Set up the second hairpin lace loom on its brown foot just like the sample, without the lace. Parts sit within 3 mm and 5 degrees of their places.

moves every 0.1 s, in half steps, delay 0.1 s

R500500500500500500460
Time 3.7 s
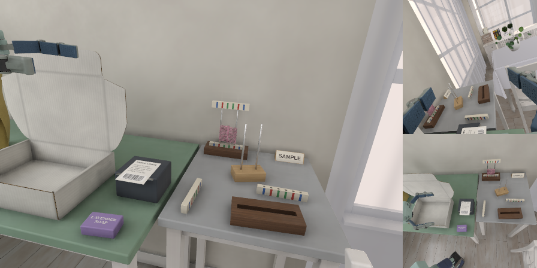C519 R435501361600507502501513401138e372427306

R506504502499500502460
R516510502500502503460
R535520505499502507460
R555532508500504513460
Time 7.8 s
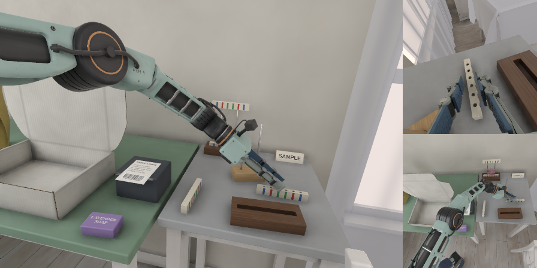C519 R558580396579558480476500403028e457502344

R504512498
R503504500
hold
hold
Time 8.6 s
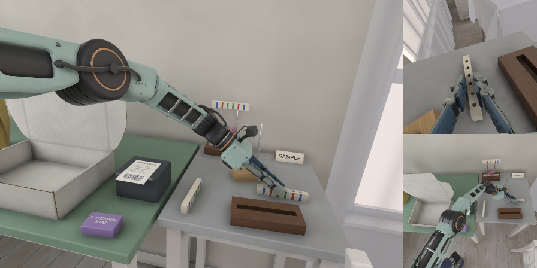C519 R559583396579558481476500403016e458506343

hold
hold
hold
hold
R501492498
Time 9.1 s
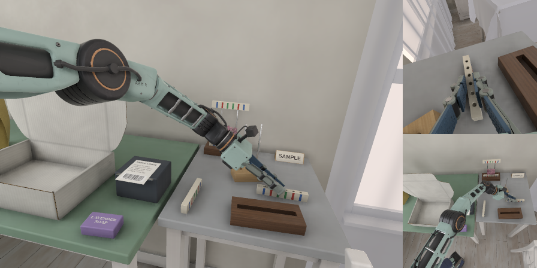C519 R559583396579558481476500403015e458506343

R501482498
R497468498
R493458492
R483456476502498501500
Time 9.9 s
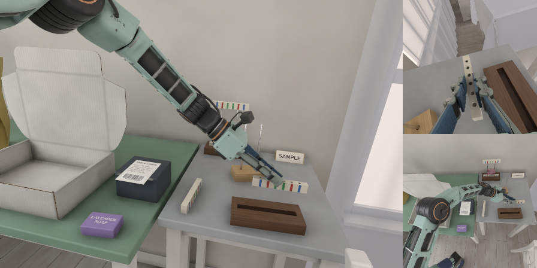C519 R551571385580558486481501402015e448478346

R449500426497496500500
R461506443497498500500
R474512462
R486514479
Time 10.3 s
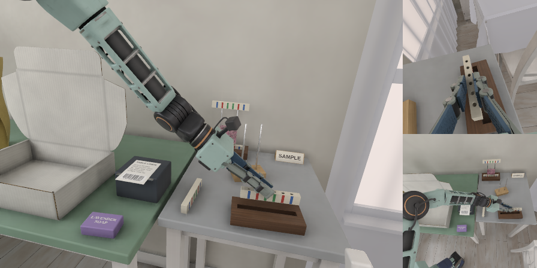C519 R541571371581558489486501401015e434466348

R498510493500500500500
R498506499
hold
R500500500
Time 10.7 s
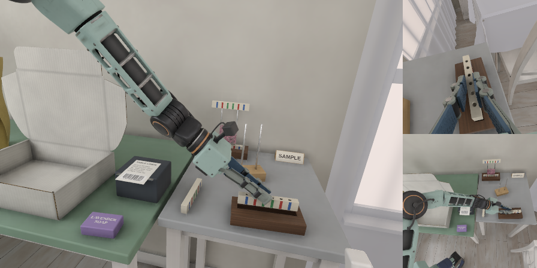C519 R540572369581558489485501401015e432467348

hold
hold
R500504500
R502510501498500499500
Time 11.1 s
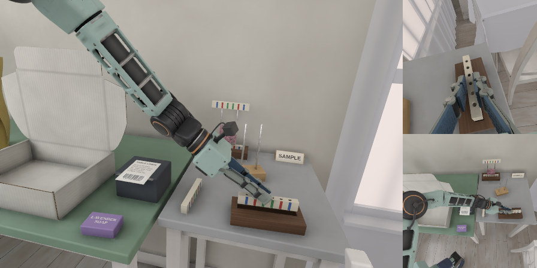C519 R540573369580558489485501401015e432467348

R502512501
R502510501
R502510501
R502510501
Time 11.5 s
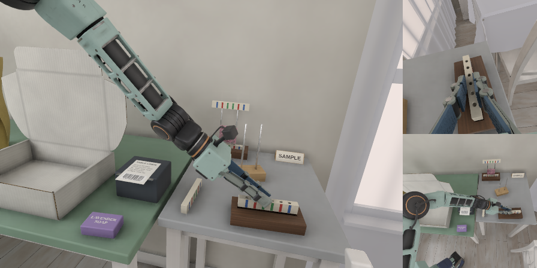C519 R541575370581558488485500401015e433469349

R500512500
R500510500
R500514500
R500512500
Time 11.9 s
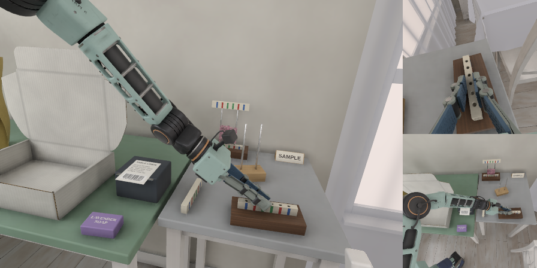C519 R541577370581558488485500401015e433471350

R498508499
R500504500
hold
hold
R500502500500500500513
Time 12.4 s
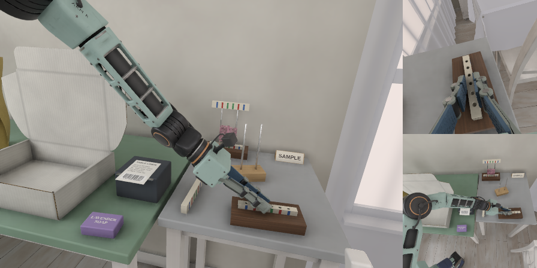C519 R541579370581558488485500401015e433473350

hold
hold
hold
R500500500
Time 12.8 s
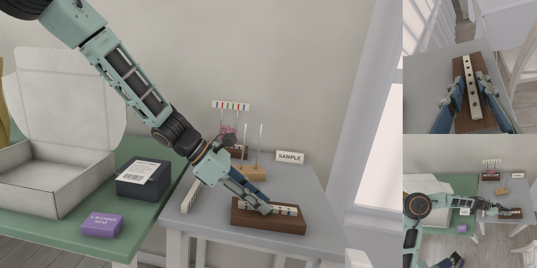C519 R541579370581558488486500401028e433473350

R497496500
R494488501
R490476510500498500500
R485470519499494502500
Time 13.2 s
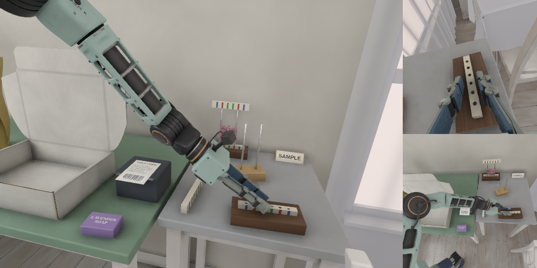C519 R539576370581558489486500401029e432470350

R476468537499488504500
R470468558499482504500
R466474578499474504500
R465484589501470506500
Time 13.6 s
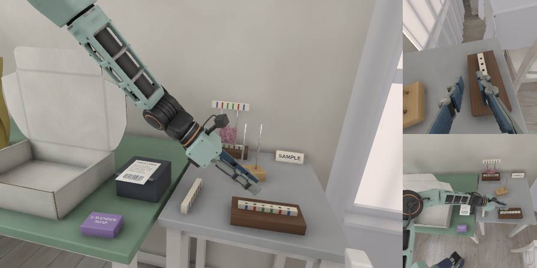C519 R534570380580560497497499400029e430465348

R463486595501468506500
R463486598499466507500
R469488593499468507500
R480492583501472506500
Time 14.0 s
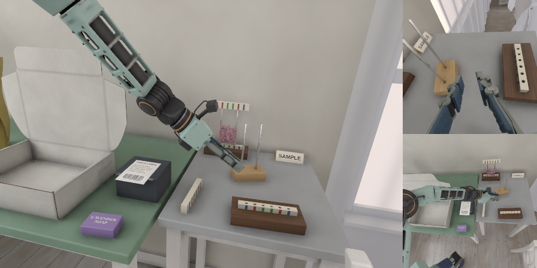C519 R526567401575564516521499402029e427461347

R489496568500478503500
R497498552500484503500
R505502532
R510502513502496501500
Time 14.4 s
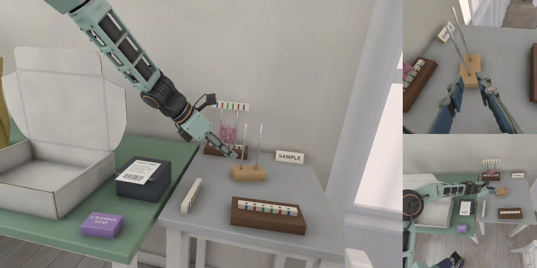C519 R524566414571566526535500406029e432461346

R508502503
hold
hold
hold
R508500503
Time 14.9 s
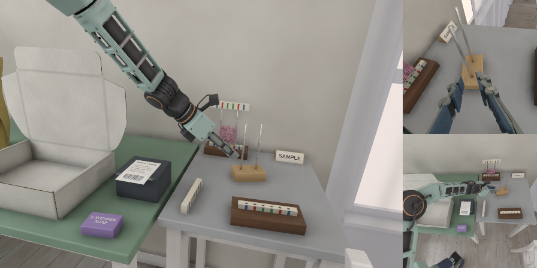C519 R525567415570566527536500407029e434462346

R515502507
R527506511
R534508515
R537510511
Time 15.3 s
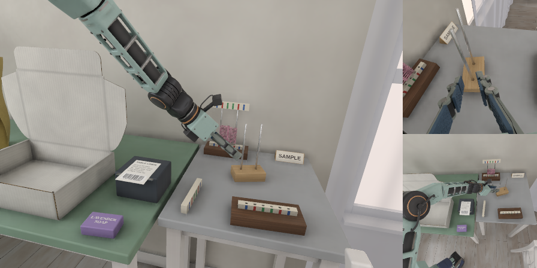C519 R528567417570566527536500407029e437464346

R530510511
R519506508
R512504504
hold
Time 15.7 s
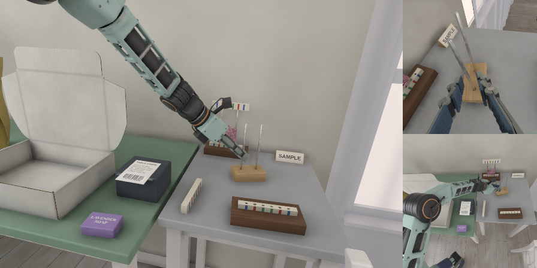C519 R535569419570566527536500407029e444469346

R502500501
R500500500500500500471
hold
R502500501
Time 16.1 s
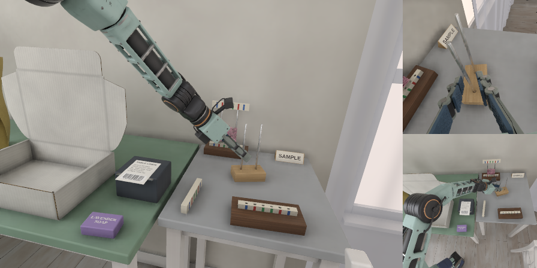C519 R535569419570566527536500407028e444469345

hold
hold
hold
hold
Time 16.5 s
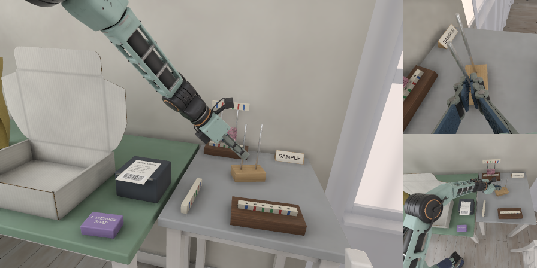C519 R536569419570566527536500407005e445469345

hold
R500492500
R500482500
R500466500
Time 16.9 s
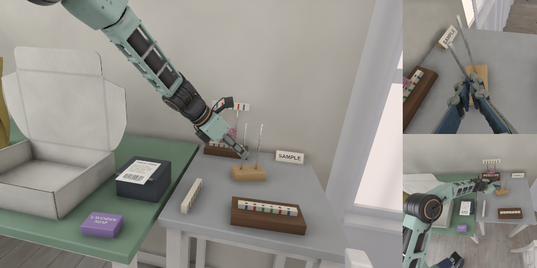C519 R536568419570566527536500407004e445469345

R501452498
R506444492
R511444483
R525454466
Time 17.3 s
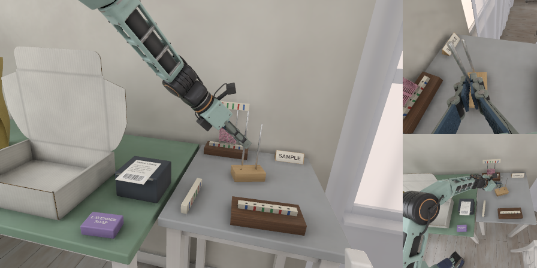C519 R536558418570566527536500407004e445462342

R538470449500502500500
R553486430500504500500
R560496418
R563500415500504500500
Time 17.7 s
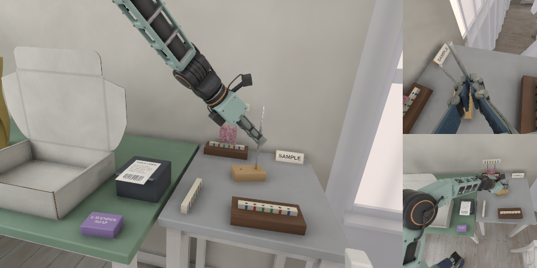C519 R546552405570566526534500406004e448454337

R563500415
R561500413500504500500
R556502414500504500500
R531506420499504502500
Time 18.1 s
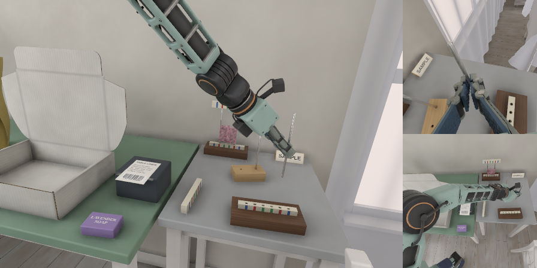C519 R560552387571566525532501405004e450452334

R503508428497504500500e441530545
R472510442498506499500e418540555
R452510454500506497500e410538549
R452514467
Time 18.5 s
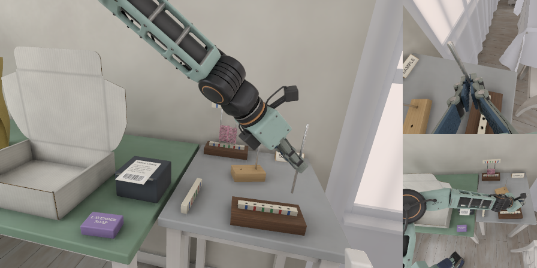C519 R558554372571567523529501404004e439458343

R460518476498504499500
R479518488
R494512495
R498508499
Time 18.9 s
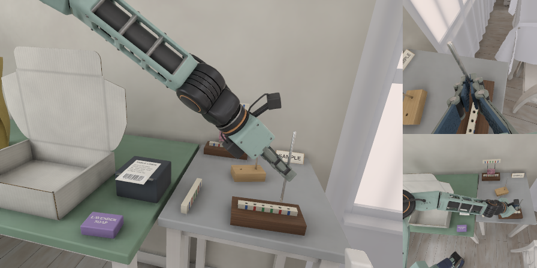C519 R551557368572566521528500404004e427463348

hold
hold
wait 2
R500504500
R500510500
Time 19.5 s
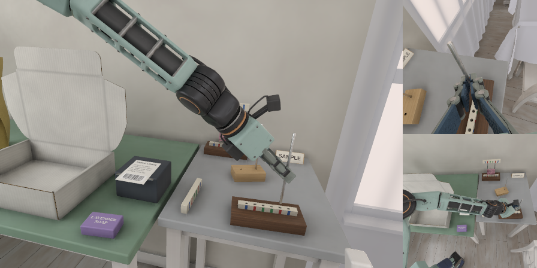C519 R551558368572566521527500404004e427464348

R500512500
R500510500
R500510500
R500512500
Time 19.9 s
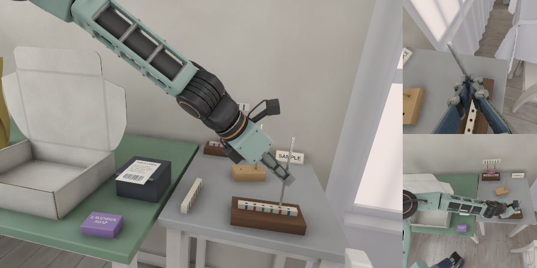C519 R551560368572566521527500404004e427466349

R500512500
R500512500
R498512499
R498512499
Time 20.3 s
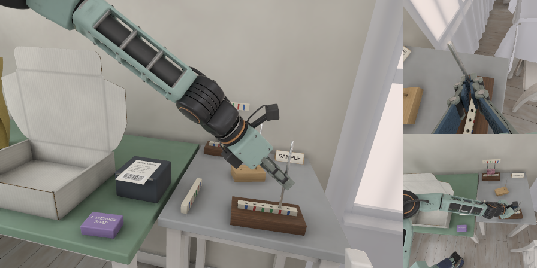C519 R551563368572566521527500404004e427469350

R500510500
R500506500
hold
hold
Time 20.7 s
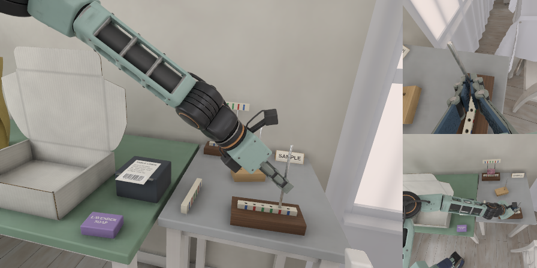C519 R551565368572566521527500404004e426472351

R500500500500500500522
hold
hold
hold
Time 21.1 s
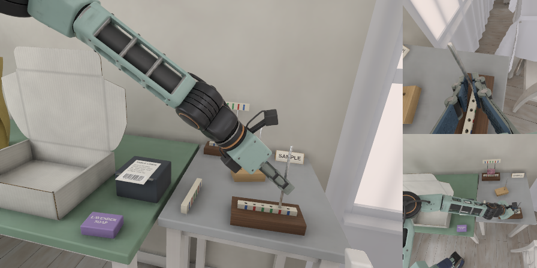C519 R551565368572566521528500404023e426472351

hold
R495500496
R488498496
R478494498
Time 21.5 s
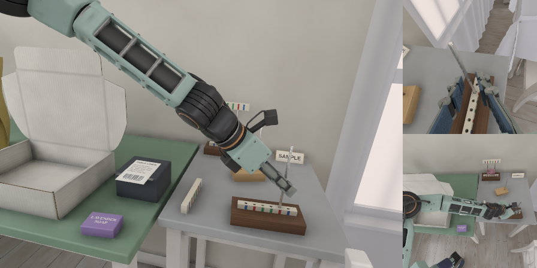C519 R551565367572566521527500404028e426472351

R469490501
R463490511501496498500
R461490530502492497500
R469494555504486495500
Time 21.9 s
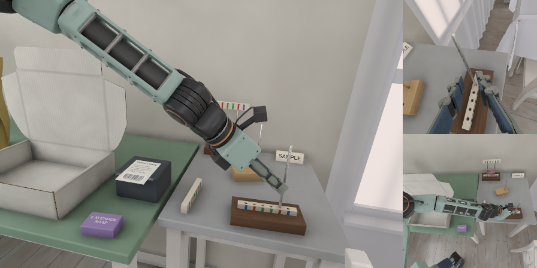C519 R545563368572566522529501404028e419471352

R480500576505482494500
R492506591505478494500
R497508600503474492500
R500510597502472491500
